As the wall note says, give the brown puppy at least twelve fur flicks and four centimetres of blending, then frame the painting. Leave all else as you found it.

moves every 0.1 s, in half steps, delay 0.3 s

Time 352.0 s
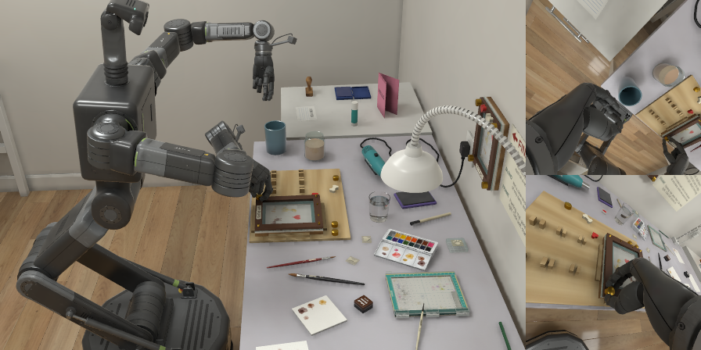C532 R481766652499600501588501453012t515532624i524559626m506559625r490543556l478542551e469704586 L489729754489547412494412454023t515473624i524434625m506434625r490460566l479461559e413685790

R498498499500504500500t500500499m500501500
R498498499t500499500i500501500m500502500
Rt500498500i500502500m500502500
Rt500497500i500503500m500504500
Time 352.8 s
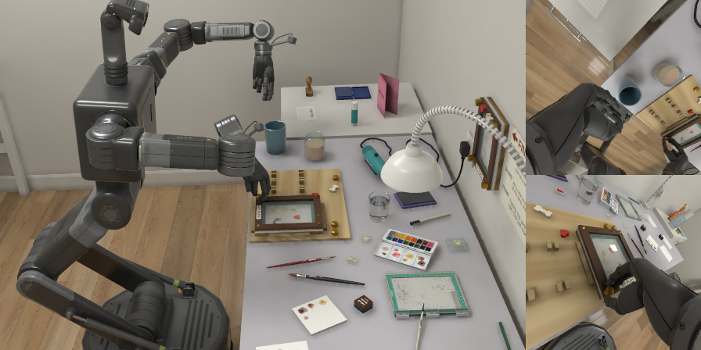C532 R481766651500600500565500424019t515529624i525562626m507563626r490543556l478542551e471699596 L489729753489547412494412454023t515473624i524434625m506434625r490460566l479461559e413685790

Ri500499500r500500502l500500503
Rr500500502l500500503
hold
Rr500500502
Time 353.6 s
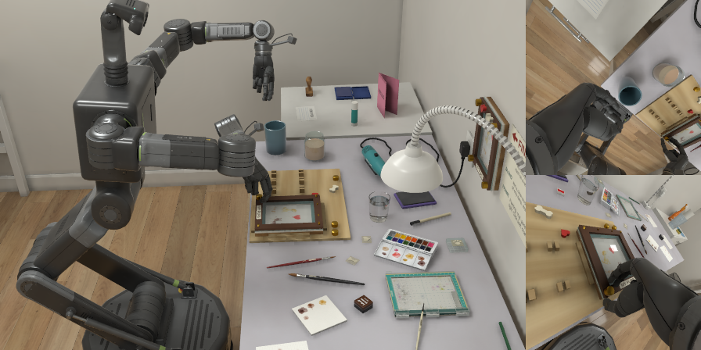C532 R481766652499600500565500424032t515523624i524570625m507570626r490540564l478539559e471699596 L489729753489547412494412454023t515473624i524434625m506434625r490460566l479461559e413685790

hold
hold
Re498516499
Re496532493
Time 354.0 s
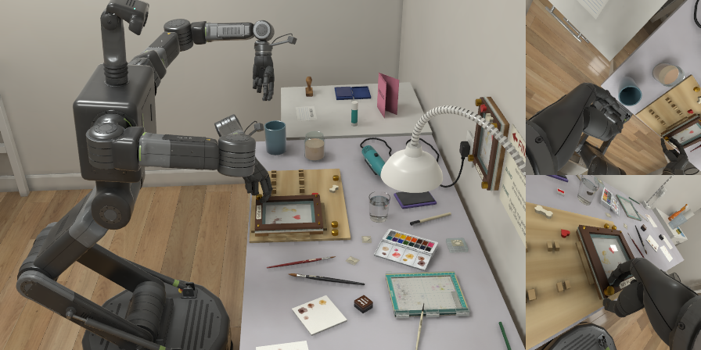C532 R481766652499600500565500424032t515523624i524570625m507570626r490540566l479539559e471699596 L489729753489547412494412454023t515473624i524434625m506434625r490460566l479461559e413685790

R500498498500494500500e495536489
R500492498500456500500
R498484499502414500500
R497484497501388498500e495444423
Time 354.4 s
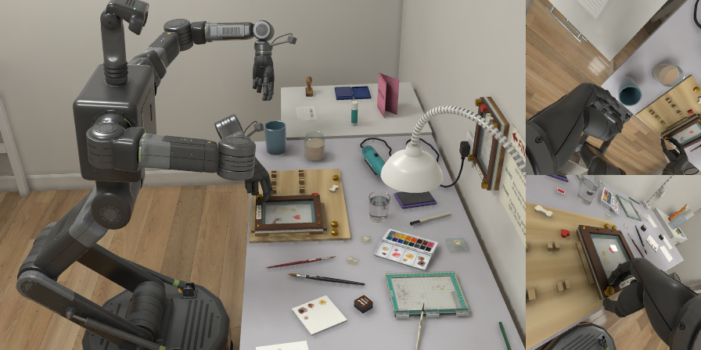C532 R481766652499600500565500424032t515523624i524570625m507570626r490540566l479539559e471702595 L489729754489547412494412454023t515473624i524434625m506434625r490460566l479461559e413685790

R497492497502382500500e487444409
R497496497500380500500e478450403
R497498497500382500500
R498498499502382500500e465454412
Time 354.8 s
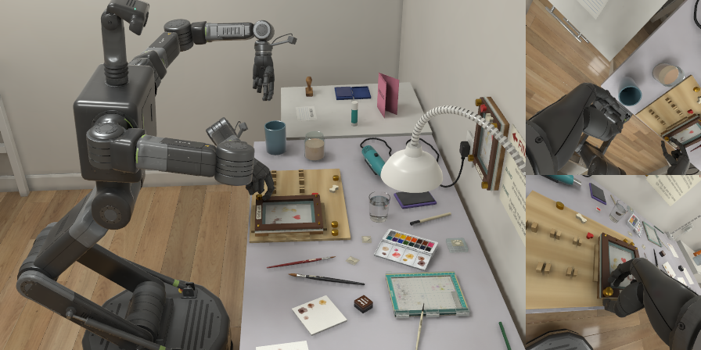C532 R481765652499600500590501456032t515523624i524570625m507570626r490540566l479539559e470698584 L489729754489547412494412454023t515473624i524434625m506434625r490460566l479461559e413685790

R500498498502384501500
R500496498502404501500
R500496498502428500500e491442496
R500498498502442500500
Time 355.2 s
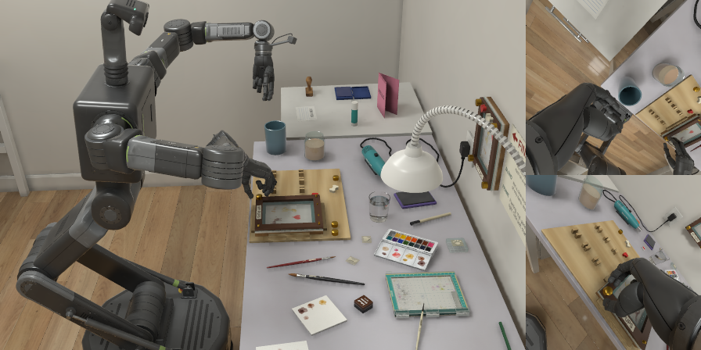C532 R481764651500600499588501548032t515523624i524570625m507570626r490540566l479539559e464688565 L489729753489547412494412454023t515473624i524434625m506434625r490460566l479461559e413685790

R498498499500446502500
R498498499500454502500e504406571
R504496499501466498500e502438555
R506496499501476498500
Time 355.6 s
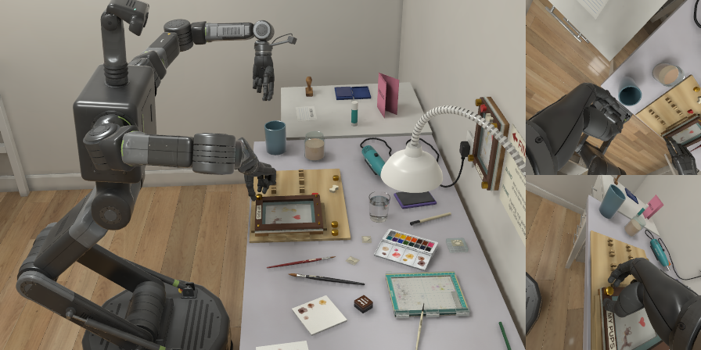C532 R481764651500600499546501589032t515523624i524570625m507570626r490540566l479539559e461676563 L489729753489547412494412454023t515473624i524434625m506434625r490460566l479461559e413685790

R500498498502478500500
R497498497500476502500
R497498497500476500500e498574457
R498498499500476500500
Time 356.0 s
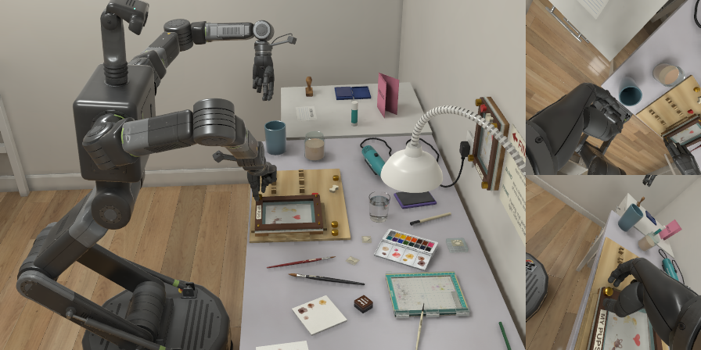C532 R481764651501600499521501598032t515523624i524570625m507570626r490540566l479539559e462664571 L489729754489547412494412454023t515473624i524434625m506434625r490460566l479461559e413685790

R498498500500476500500e500556482
R498498500500476500500
R498498499502476500500e497546488
R500498498502458500500e499572494
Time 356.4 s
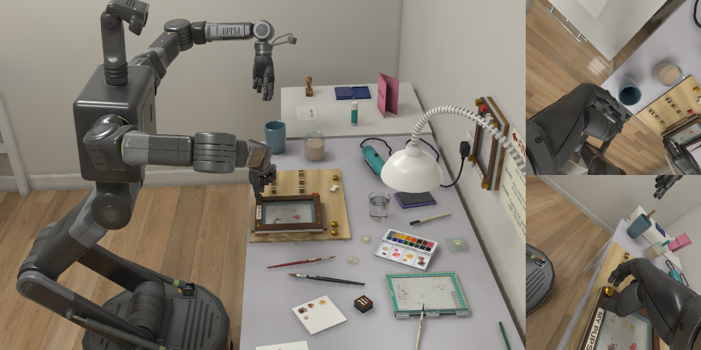C532 R481764651500600499505501600032t515523624i524570625m507570626r490540566l479539559e462679562 L489729753489547412494412454023t515473624i524434625m506434625r490460566l479461559e413685790

R499500496500428500500e508586519
R499502496498402500500
R500496500500388500500
R499498502500382500500t500504500i500496500m500495499e533516597
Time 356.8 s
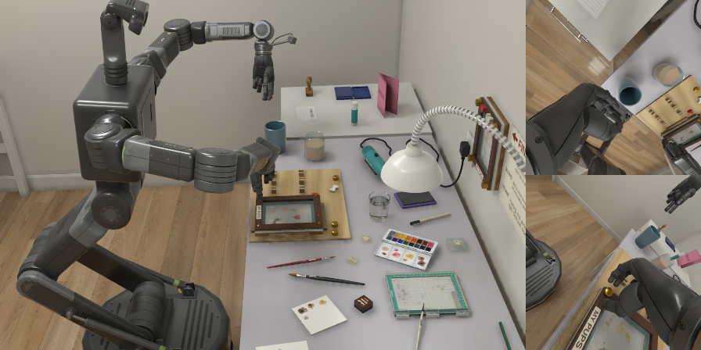C532 R481764651500600500483500599032t515523624i524570625m507570626r490540566l479539559e461690560 L489729753489547412494412454023t515473624i524434625m506434625r490460566l479461559e413685790

R498502500500382500500t500505500m500494499
R498504499500392500500i500496500m500495500e523496601
R498506499500414500500t500504500i500496500m500496500
R500506498500444498500t500504500i500496500m500496500
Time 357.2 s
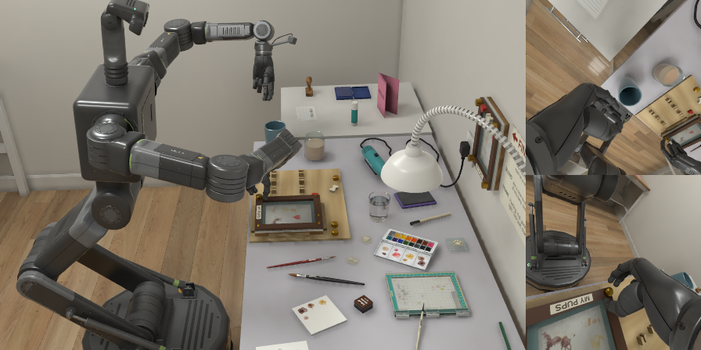C532 R481764651500600500420500560030t515524624i524569625m507569625r490540566l479539559e467700574 L489729754489547412494412454023t515473624i524434625m506434625r490460566l479461559e413685790

R499506496498472499500t500504500i500496500m500495500
Rt500499500i500495500m500495500
Ri500495500m499500500
R500500498i500495500m500501500
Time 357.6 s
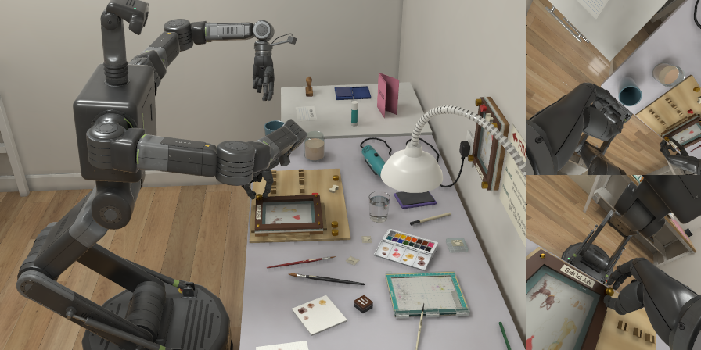C532 R481766652499600501400499502019t515530624i524564625m507563625r490540566l479539559e470701590 L489729754489547412494412454023t515473624i524434625m506434625r490460566l479461559e413685790

Ri500495500
R500500498501508498500t500502500i500499500m500499500
R500498498501524498500t500507499i499498499m500496499r500500499l500500499
R500498498500548500500t501511497i498496497m500494497r500500497l500500497e495502462
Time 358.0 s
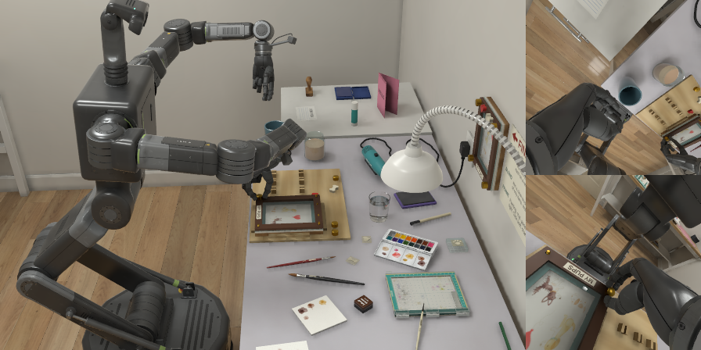C532 R481766651500600500400500498016t515529624i524559626m506561625r490540566l479539559e470701591 L489729753489547412494412454023t515473624i524434625m506434625r490460566l479461559e413685790

R498500499500580500500t501510497i499495498
R498498499500604500500t501507498r500500497l501500497e481500410
R500498498502614500500t501508498m499494498r500500497
R500498498502616500500t501510497i499495498l501501498e468486405
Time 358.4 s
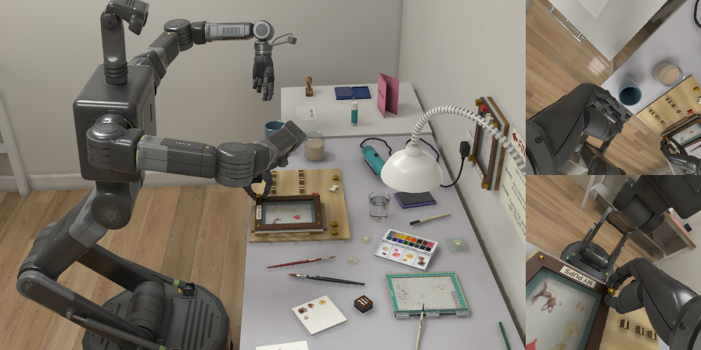C532 R481766651500600500401500515013t515532624i524558625m507561626r490540565l479539558e470701587 L489729753489547412494412454023t515473624i524434625m506434625r490460566l479461559e413685790

R498498499502612500500m499493497r500500497l500500498
R500498498500604500500t502510497l500500498e476450440
R500498498500584500500m500492497r500501497l500500498
R500498498501564498500l500501498e495442487
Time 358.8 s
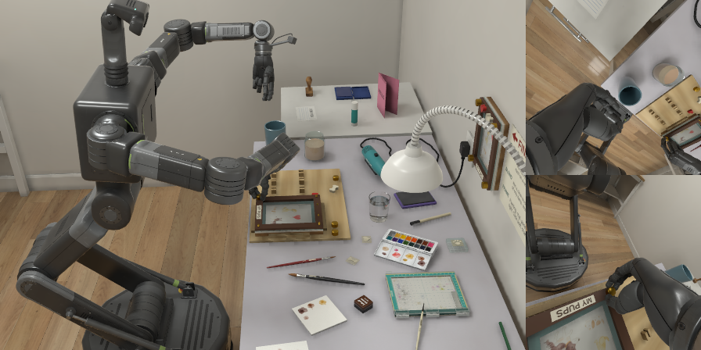C532 R481767651500600499440501580012t514532624i524558625m506561625r490540561l479539555e464700567 L489729753489547412494412454023t515473624i524434625m506434625r490460566l479461559e413685790

R499498496501556498500t502508498
R499498494500556500500t502506499i499497499m500494498r499501499l500501499e498464499
R497498497500556502500i498496499l500501499e493508489
R497500497500558500500t502508498i498495499m499492497r500501499e487554478
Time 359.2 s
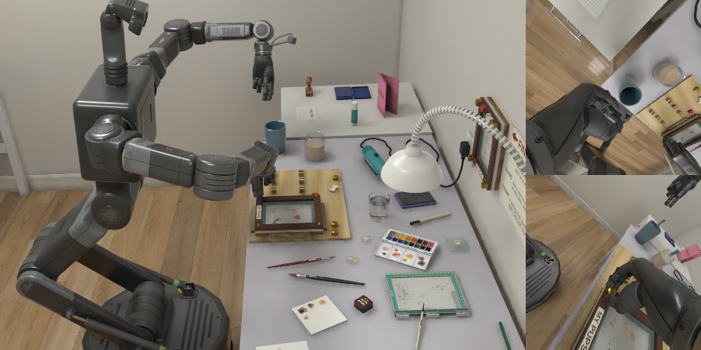C532 R481767652500600499498501600012t514533624i524557625m506561625r490541558l479540552e461690559 L489729754489547412494412454023t515473624i524434625m506434625r490460566l479461559e413685790

R499500496500560500500t502510497m499490496r500501499l500501499e485582479
R503500493498562499500r500502499e487586489
R504500493498566499500t501510497i499495498
R504500493498564499500
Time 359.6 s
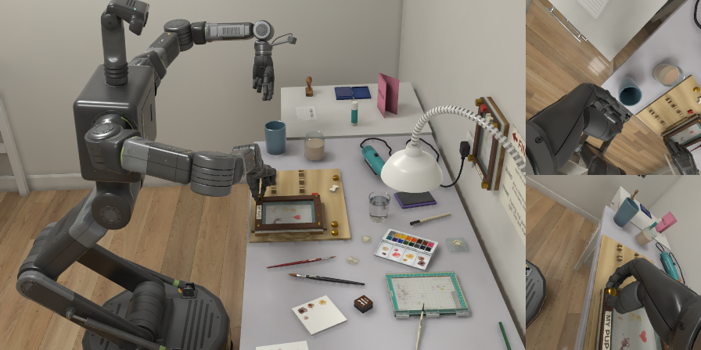C532 R481766652500600500537500593012t515533624i523556625m507563626r490542557l478541551e459690556 L489729754489547412494412454023t515473624i524434625m506434625r490460566l479461559e413685790

R503498493500542500500
Rt500510497
hold
hold
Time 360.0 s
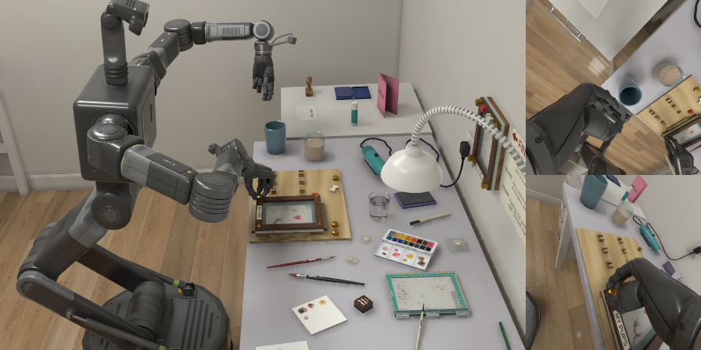C532 R481766652500600500573500568010t516534624i523555625m506563626r490543556l478542551e458704556 L489729754489547412494412454023t515473624i524434625m506434625r490460566l479461559e413685790

Rt501513496i499495499m500489496l500500501
R501500494498506499500t502523491i498490496m499484493r500500501
R501500496496536499500t503529487i498487494m499481491
R501500496496562501500i498487494m499480491
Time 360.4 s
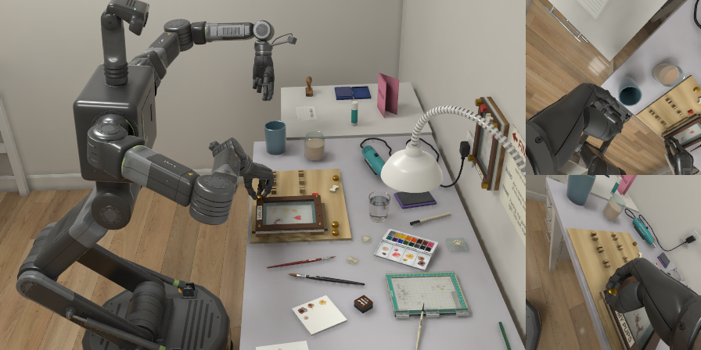C532 R481766652500600501578499563010t516534624i523555624m506563626r490543556l478542551e458706557 L489729753489547412494412454023t515473624i524434625m506434625r490460566l479461559e413685790

R501500494498550500500t502528487m498479490r500500499
R500500492498522500500t498522489i497491496m497478489
Rt500522489m498480490l501500499
Rt500522489i497488495m503484492
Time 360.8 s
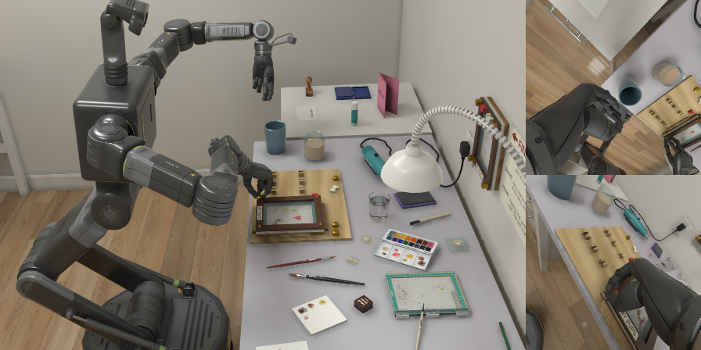C532 R481766652500600501589500545001t519540622i523550623m508563626r490543557l478542551e460709561 L489729754489547412494412454023t515473624i524434625m506434625r490460566l479461559e413685790

hold
Rt501517492i499487495m502493497
Rt502513494i499488495m501496498l500500501
Rt500502499i500497498m501503501r500498502l500500502
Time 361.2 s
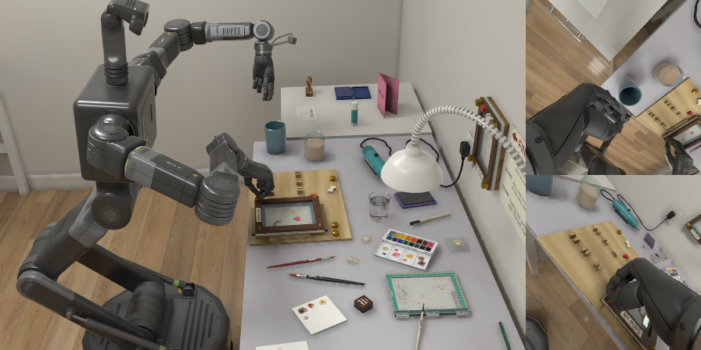C532 R482766652500600501593499536000t517545620i521553624m503550621r490543556l478542551e460710562 L489729753489547412494412454023t515473624i524434625m506434625r490460566l479461559e413685790

Rt499486503i501510500m501515503r500498506l501497504
Rt498477504i501516501m501520504l501497507
Rt498475505i501514501m501517503r500499504l500499504
Rt497476503i500508500l500500502
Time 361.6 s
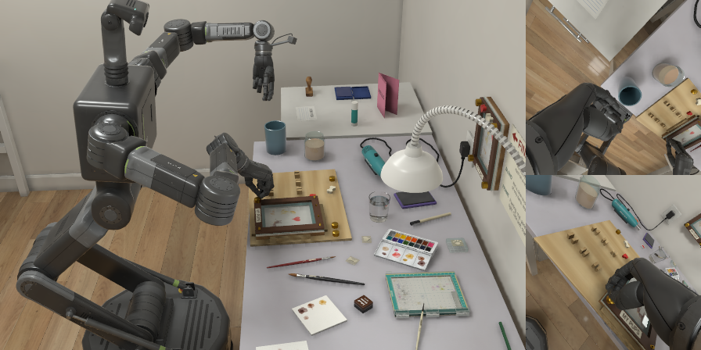C532 R482766651500600500593499536000t516547620i523553625m505549621r490543556l478542551e460710562 L489729753489547412494412454023t515473624i524434625m506434625r490460566l479461559e413685790

Rt497485501i499503500r500500502l500500502
Rt499498500r500500502
Rt500504500r500500502
Rt501506500r500500502l501500501
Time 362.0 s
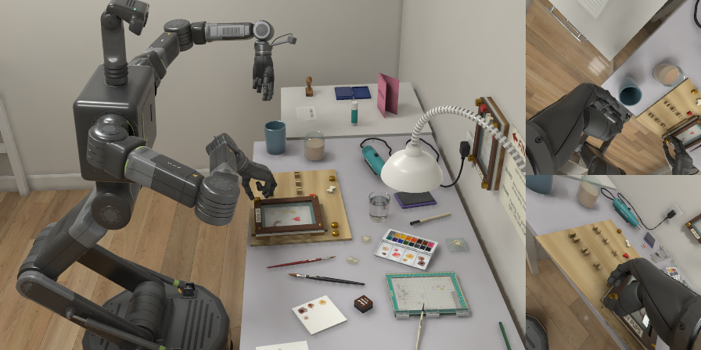C532 R481766651500600500593500536032t515523624i524569625m506570625r490540562l478539557e460711563 L489729754489547412494412454023t515473624i524434625m506434625r490460566l479461559e413685790

Rr500500502
hold
hold
hold
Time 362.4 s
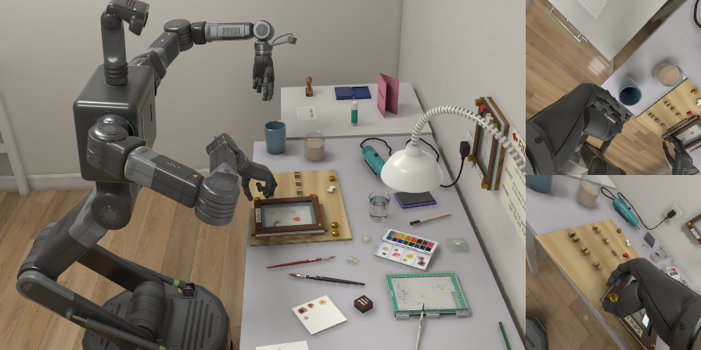C532 R481766651500600500593500536034t515521624i523571625m507571625r490540565l479539559e460711563 L489729753489547412494412454023t515473624i524434625m506434625r490460566l479461559e413685790

hold
hold
R494492483500476500500t500505500i500495500m500495500e489478470
R491488469500454500500e476464442
